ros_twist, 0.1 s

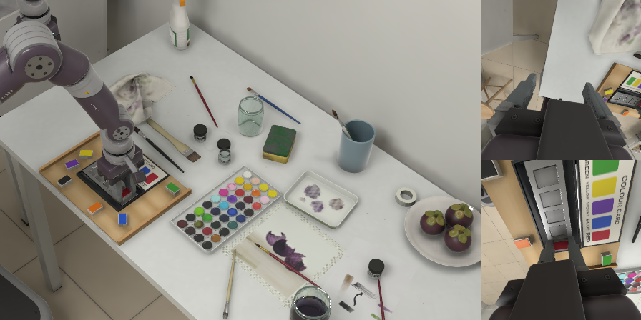R 367 -340 30, 0 0 -100, 99 -10 0, 29. L 476 27 147, 0 0 -100, 0 -100 0, 94. Base. Camera -372 -1199 1385, 54 39 -74, 62 -78 4

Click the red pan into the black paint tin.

right_twist: {linear: {x: -0.001, y: 0.000, z: -0.008}, angular: {x: 0.00, y: 0.00, z: 0.00}}
right_gripper: {position: 0.001}
left_twist: {linear: {x: -0.003, y: 0.005, z: 0.002}, angular: {x: 0.00, y: 0.00, z: 0.00}}
left_gripper: {position: 0.094}
cmd_vel: {linear: {x: 0.000, y: 0.000}, angular: {z: 0.00}}
